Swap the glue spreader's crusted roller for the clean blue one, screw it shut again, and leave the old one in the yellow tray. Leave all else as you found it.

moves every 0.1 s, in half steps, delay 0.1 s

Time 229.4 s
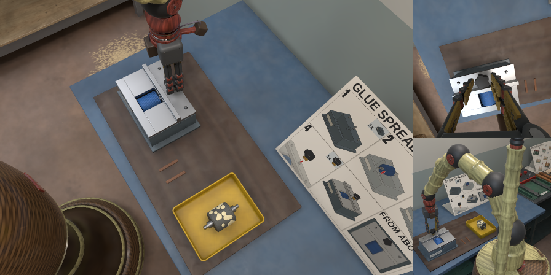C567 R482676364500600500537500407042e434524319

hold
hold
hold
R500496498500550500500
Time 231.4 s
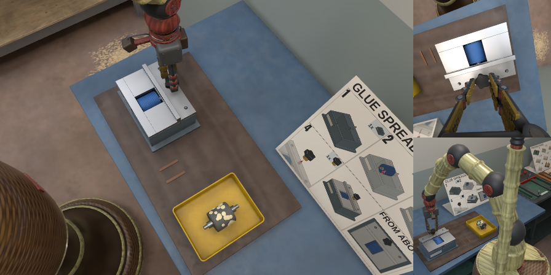C567 R482676364501600500479500598037e434524319

R500498498502624502500
R500498498502624502500
R500498498502624500500
R500498498502624500500
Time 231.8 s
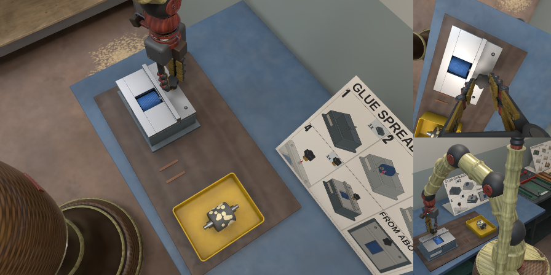C567 R482676364500600499562501579037e434524319

R500498498502624500500
R500498498502624500500
R500498498502622500500
R500498498502606498500
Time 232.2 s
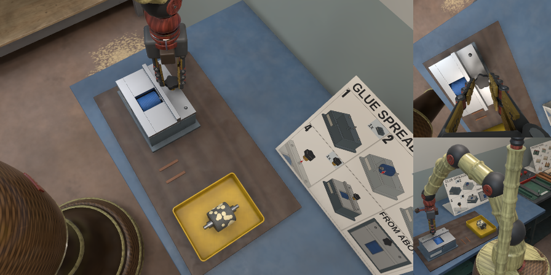C567 R482676364500600499600500502037e434524319

R500498498502582498512
R500498498502556498500
R500498498500534498500
R500498498500516498500
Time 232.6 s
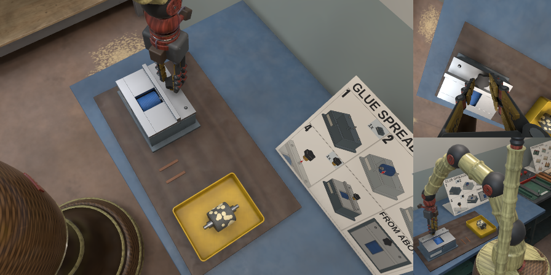C567 R482676364500600499587500451038e434524319

hold
hold
hold
hold
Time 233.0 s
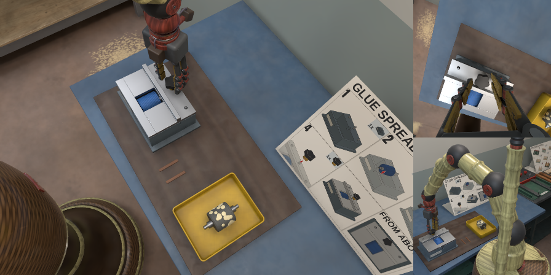C567 R482676364500600499585499447049e434524319

hold
R500496498500452500500
R500496498500402500500
R500496498500378500500
R500498498500376500500
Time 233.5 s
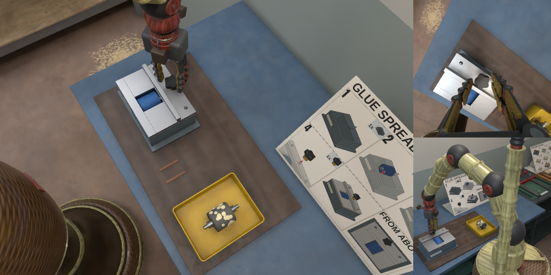C567 R482676364500600499597499477049e434524319

R500498498500376500500
R499496496500376500500
R499496496500376500500
R500496498500376500500
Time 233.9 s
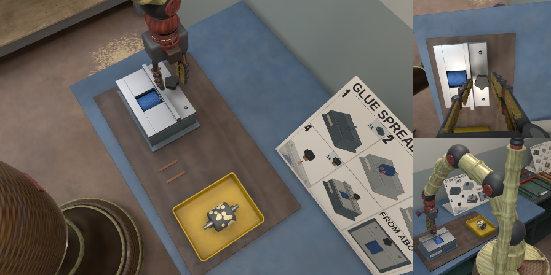C567 R482676364501600500579500561049e434524319

R500498498500376500500
R500498498500376500500
R500496498500376500500
R500496498500376498500
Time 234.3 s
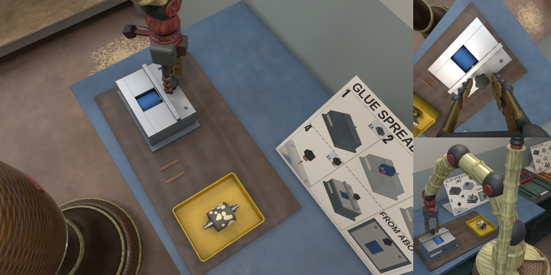C567 R482676364500600500514500599049e434524318

R500496498500376498500
R497498496500378500500
R500496498500378500500
R500496498500376498500
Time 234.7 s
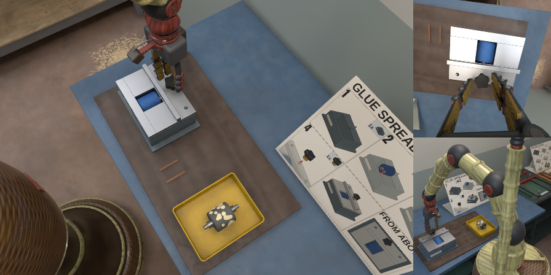C567 R482676364500600500425500566049e434524318

R500496498500376498500
R497498496500376500500
R500498498500376500500
R500496498500376498500
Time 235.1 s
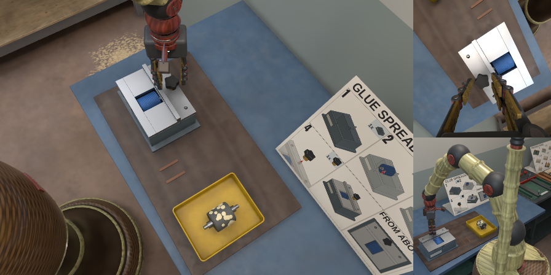C567 R482676364499600500401500483049e434524318

R500496498500376498500
R497496496500376500500
R498498498500376500500
R500496498500380500500
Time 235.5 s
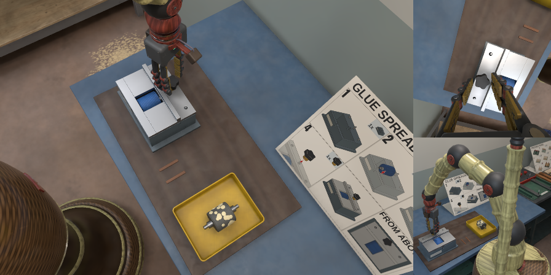C567 R482676364499600500451500413049e434524318

R500496498500396500500
R500496498500418500476
R499498496500446500500
R499498496500466500500
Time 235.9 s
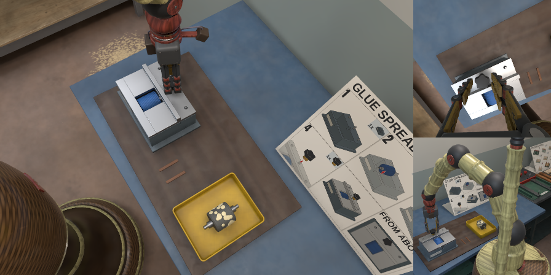C567 R482676365499600499523500403049e434524319

R500496498500484500500
R498496498
hold
hold
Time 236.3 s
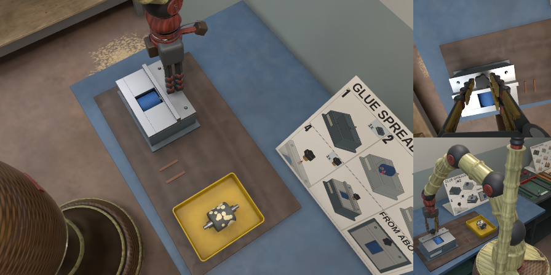C567 R482676365499600499538500407038e434524319

hold
hold
R499498496500548500500
R499498496500598500500
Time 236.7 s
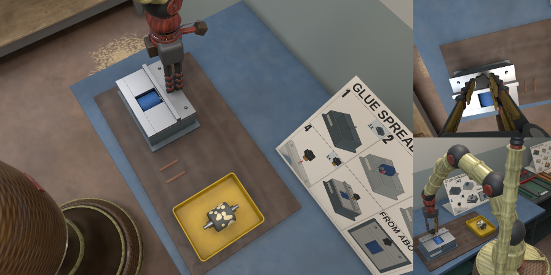C567 R482676365499600499537500407037e434524319

R499498496500622500500
R499498496500624500500
R497498496500624500500
R498498498500624500500
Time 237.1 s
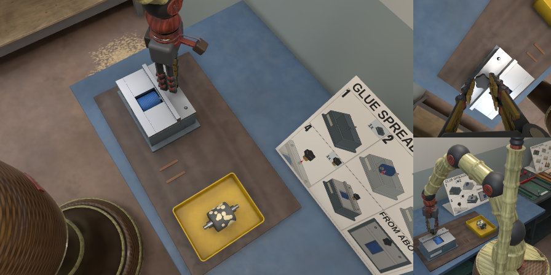C567 R483676364499600500462499407037e434524319

R498498498502624500500
R498498498502624500500
R498498498502624500500
R498498498502624500500
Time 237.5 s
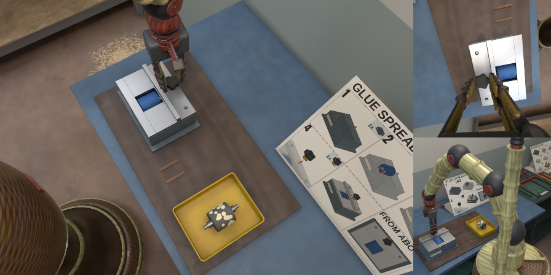C567 R483676364500600500404500470037e434524318

R498498498502624500500
R498498498502624500500
R500498498502624500500
R500498498502622500500
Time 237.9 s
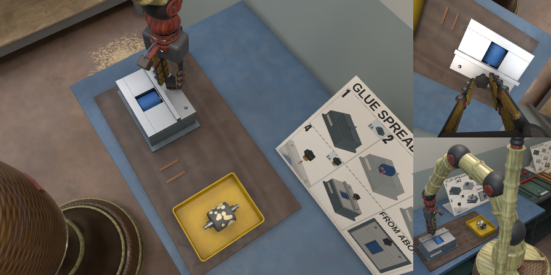C567 R482676364500600500417500555037e434524318

R500498498502622500500
R500498500502624500500
R500498500502624500500
R500498498502624500500
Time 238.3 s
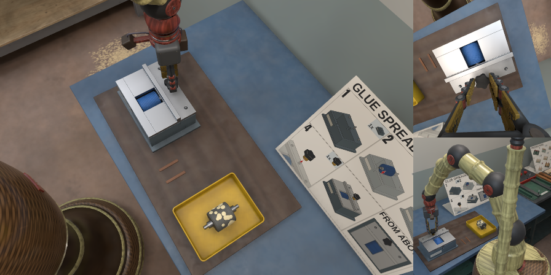C567 R482676364500600500489500599037e434524319

R500498498502624500500
R500498498502624500500
R500498498502624500500
R500500498502624500500
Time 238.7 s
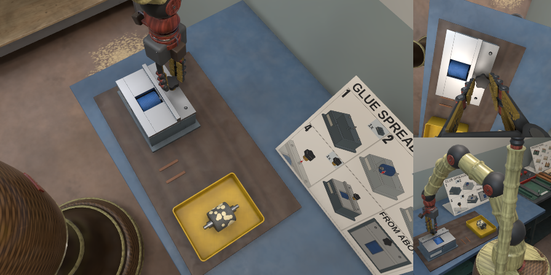C567 R482676364500600499570500571037e434524319

R500500498502624500500
R500500498502620500500
R500500498502604500500
R500500498502584500512
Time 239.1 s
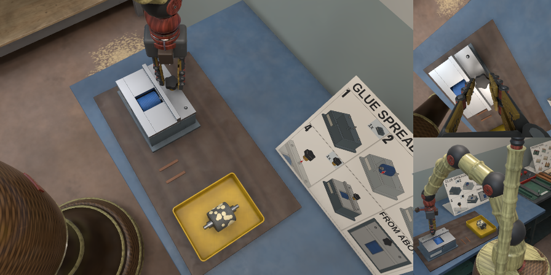C567 R482676364500600499600500492037e434525319

R499500496502556498500
R499498496500534498500
R499498496500516500500
hold
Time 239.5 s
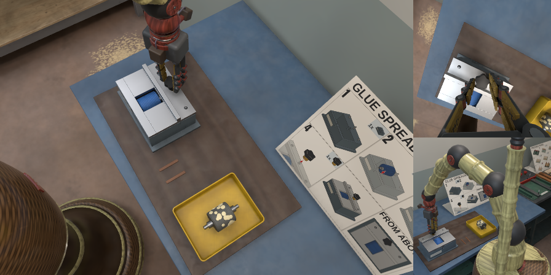C567 R482676365500600499587500450037e434525319

R500498498
hold
hold
R500496498
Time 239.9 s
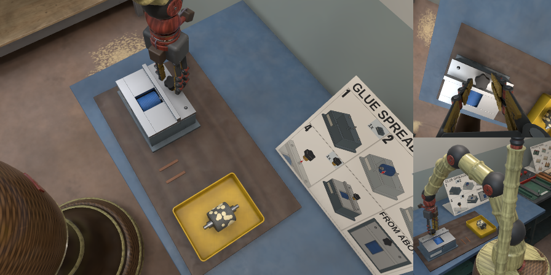C567 R482676364500600499585500448049e434525319

hold
hold
R500496498500454500500
R500496498500406500500
R500496498500382498500
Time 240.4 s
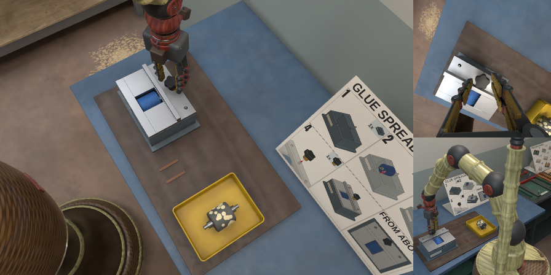C567 R482676364500600499594500467049e434525319

R499498496500380498500
R497498496500380500500
R499496496500380500500
R500496498500380500500
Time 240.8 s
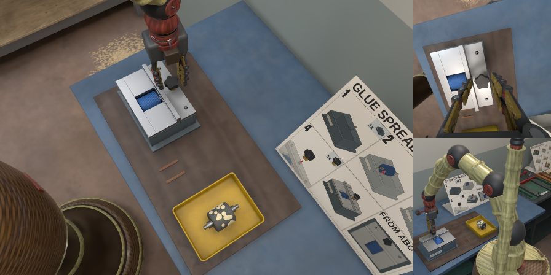C567 R482676364501600500592500540049e434524319

R500496498500380500500
R500498498500380500500
R500496498500380500500
R500496498500380500500
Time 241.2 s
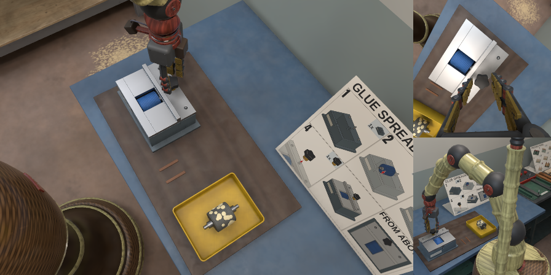C567 R482676364500600500520499598049e434524318

R500496498500382500500
R500498498500382498500
R500498498500380498500
R497496496500380500500
